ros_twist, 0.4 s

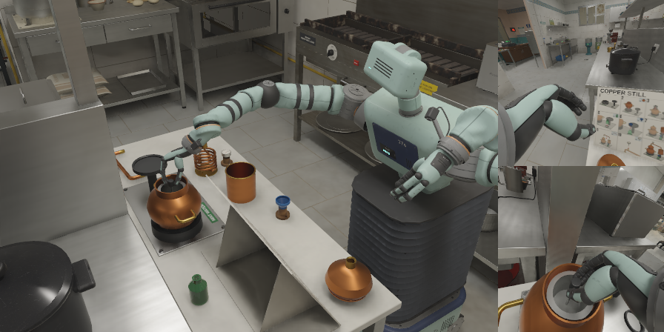R 815 -260 177, 33 32 -89, 71 -71 1, 16, tips 13 21 105, 19 51 106, 4 50 105. L 500 314 380, 37 -53 -76, -82 -58 0, 27, tips 12 -20 104, 17 -59 105, 3 -60 105. Base. Camera 1125 823 927, -40 -74 -54, -87 49 -3

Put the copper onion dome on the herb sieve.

right_twist: {linear: {x: 0.000, y: 0.000, z: 0.000}, angular: {x: 0.00, y: 0.00, z: 0.00}}
right_gripper: {position: 0.046}
right_thumb: {thumb_x: -0.003, thumb_y: -0.028, thumb_z: -0.002}
right_index: {index_x: -0.002, index_y: 0.041, index_z: -0.002}
right_middle: {middle_x: 0.000, middle_y: 0.040, middle_z: 0.000}
left_twist: {linear: {x: 0.000, y: 0.000, z: 0.000}, angular: {x: 0.00, y: 0.00, z: 0.00}}
left_gripper: {position: 0.027}
left_thumb: {thumb_x: 0.000, thumb_y: 0.000, thumb_z: 0.000}
left_index: {index_x: 0.000, index_y: 0.000, index_z: 0.000}
left_middle: {middle_x: 0.000, middle_y: 0.000, middle_z: 0.000}
cmd_vel: {linear: {x: 0.000, y: 0.000}, angular: {z: 0.000}}
